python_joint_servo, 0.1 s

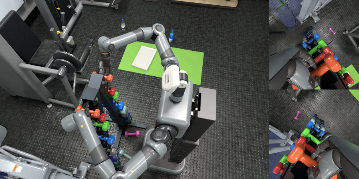R joints 85 84 -66 109 129 -78 136, 541 -144 1207, -1 91 -40, -5 -40 -91, 17, tips 16 31 123, 25 64 125, 6 65 125, -18 110 119. L joints 71 78 -48 109 122 -83 140, 543 127 1211, -3 -91 -41, 1 -41 91, 17, tips 17 -34 122, 25 -67 125, 6 -68 125, -18 -111 119. Torso joints 720. Base. Camera 129 503 2234, 15 -49 -86, -97 -22 -4
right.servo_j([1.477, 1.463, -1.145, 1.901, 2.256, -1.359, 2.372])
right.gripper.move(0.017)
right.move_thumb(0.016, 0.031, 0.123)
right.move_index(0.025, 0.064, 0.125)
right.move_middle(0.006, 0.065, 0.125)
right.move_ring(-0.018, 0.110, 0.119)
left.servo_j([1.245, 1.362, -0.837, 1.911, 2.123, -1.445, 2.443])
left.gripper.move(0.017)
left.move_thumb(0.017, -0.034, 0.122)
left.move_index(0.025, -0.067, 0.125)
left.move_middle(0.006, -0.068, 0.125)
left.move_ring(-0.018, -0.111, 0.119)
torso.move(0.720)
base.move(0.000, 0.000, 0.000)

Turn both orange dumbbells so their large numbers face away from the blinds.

right.servo_j([1.485, 1.417, -1.145, 1.926, 2.231, -1.326, 2.434])
right.gripper.move(0.002)
right.move_thumb(0.021, 0.057, 0.113)
right.move_index(0.023, 0.045, 0.118)
right.move_middle(0.006, 0.054, 0.121)
right.move_ring(-0.018, 0.111, 0.119)
left.servo_j([1.261, 1.313, -0.850, 1.933, 2.095, -1.423, 2.506])
left.gripper.move(0.002)
left.move_thumb(0.021, -0.056, 0.114)
left.move_index(0.024, -0.051, 0.119)
left.move_middle(0.006, -0.059, 0.121)
